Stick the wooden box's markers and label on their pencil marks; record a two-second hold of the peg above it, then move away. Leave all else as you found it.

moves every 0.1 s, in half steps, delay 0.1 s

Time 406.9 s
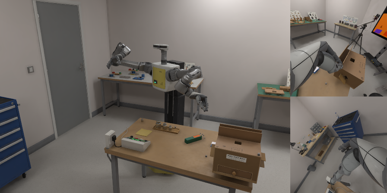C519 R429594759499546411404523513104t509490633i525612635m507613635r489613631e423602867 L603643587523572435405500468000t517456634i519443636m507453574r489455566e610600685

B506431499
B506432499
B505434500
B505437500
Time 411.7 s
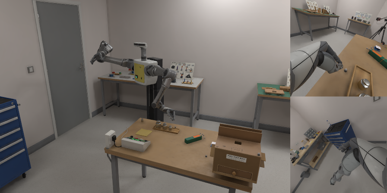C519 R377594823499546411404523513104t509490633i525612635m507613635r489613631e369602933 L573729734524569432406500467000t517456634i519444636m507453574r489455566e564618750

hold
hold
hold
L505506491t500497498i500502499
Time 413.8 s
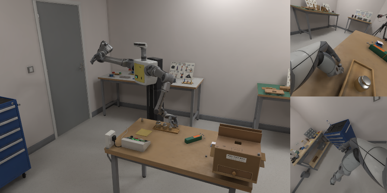C519 R377594823498546411404523513104t509490633i525612635m507613635r489613631e369602933 L577742723524570433406500466010t516467634i517430636m507453580r489457571e559628748

Li500504500
Lt500497500i500504500
Lt501497500i501504500
Li501504500
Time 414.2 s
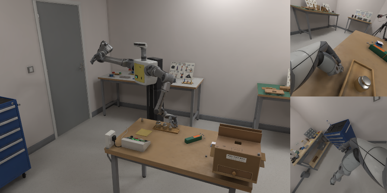C519 R377594823498546411404523513104t509490633i525612635m507613635r489613631e369602933 L577742723524570433406500466004t516464634i517435636m507453580r489457571e559628748

Lt501497500i501505500
Lt500499500i500502499
Lt500497499i500504498m500500498r500500498
L501498503m500500497r500500497
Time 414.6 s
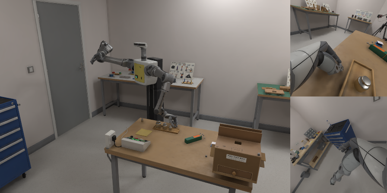C519 R377594823498546411404523513104t509490633i525612635m507613635r489613631e369602933 L577742723524570433406500466001t516463634i518437637m507453580r489457571e559628748

Lt501495499i501506499m500500496r500500497
Lm500500497r500499497
Lm500500497
Li500506498
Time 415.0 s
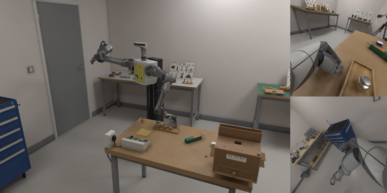C519 R377594823498546411404523513104t509490633i525612635m507613635r489613631e369602933 L577742723524570433406500466001t516463634i518438636m507453576r489456567e559628748

hold
hold
L501490503
L501478503
L499462502
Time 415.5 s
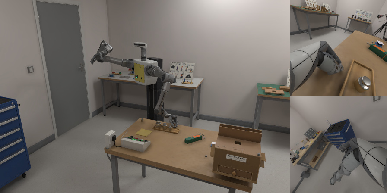C519 R377594823498546411404523513104t509490633i525612635m507613635r489613631e369602933 L577741723524570433406500466001t516463634i517439636m507453574r489455566e560627748

L498450504
L486456522
L474464543
L463462555
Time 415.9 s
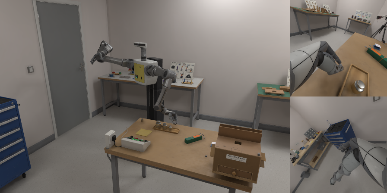C519 R377594823498546411404523513104t509490633i525612635m507613635r489613631e369602934 L576733725524570433406500466001t516463634i517439636m507453574r489455566e564620750

L461452558
L470436545
L486424525
L509424491
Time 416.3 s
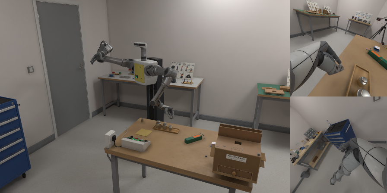C519 R377594823499546411404523513104t509490633i525612635m507613635r489613631e369602933 L568722736524570433406500467001t516463634i517439636m507453574r489455566e567615752

L527432463
L536448451
L535460453
L527472463
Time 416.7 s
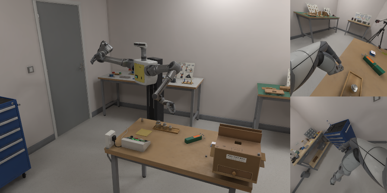C519 R377594823498546411404523513104t509490633i525612635m507613635r489613631e369602933 L573708730524571433406500466001t516463634i517439636m507453574r489455566e578603760

L520480472
L512488486
hold
hold
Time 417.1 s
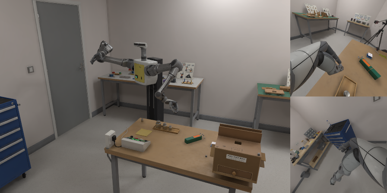C519 R377594823499546411404523513104t509490633i525612635m507613635r489613631e369602933 L577704723524570433406500466001t516463634i517439636m507453574r489455566e582600764

hold
B500502500
B498506498
B496513496
B495521494
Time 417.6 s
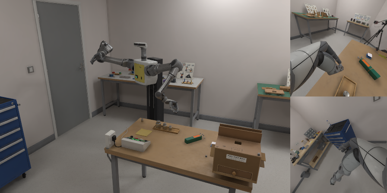C519 R377594823498546411404523514104t509490633i525612635m507613635r489613631e370602933 L578703723524570433406500467001t516463634i517439636m507453574r489455566e583600763

B493528493
B491534491
B489540489
B488546488
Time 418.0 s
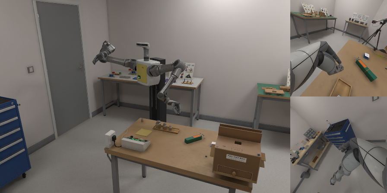C519 R385594818496546411404523516104t509490633i525612635m507613635r489613631e380602928 L583703713522570432405500469001t516463634i517439636m507453574r489455566e589600754

B487550487
B486555485
B485559484
B485562483
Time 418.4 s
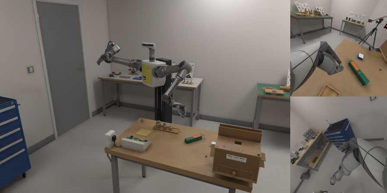C519 R399594808493546411405523520104t509490633i525612635m507613635r489613631e398602918 L592703695520570431404500473001t516463634i517439636m507453574r489455566e600600736

B484564483
B483565483
B483566482
B484565482
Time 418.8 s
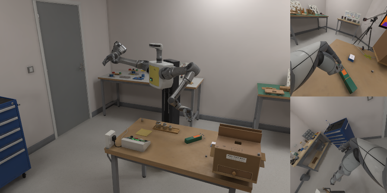C519 R416594794488546412406523525104t509490633i525612635m507613635r489613631e420602905 L603704672516570430403500478001t516463634i517439636m507453574r489455566e613600712

B484565483
B484563483
B485561483
B486557485
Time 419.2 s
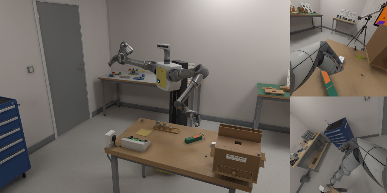C519 R432594780483546413407523530104t509490633i525612635m507613635r489613631e443602890 L612704647512570430401500483001t516463634i517439636m507453574r489455566e624600687

B486553486
B488547487
B489543489
B490537490
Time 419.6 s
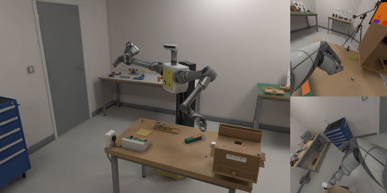C519 R445594767479546414409523534104t509490633i525612635m507613635r489613631e460602878 L619704627509570429401500487001t516463634i517439636m507453574r489455566e632600666

B492531491
R502498505 B494524494
B495517496
B497510497
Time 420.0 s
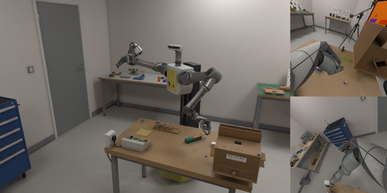C519 R453594759477546414410523536104t509490633i525612635m507613635r489613631e471602869 L623704614507570429401500490001t516463634i517439636m507453574r489455566e637600653

hold
hold
hold
hold
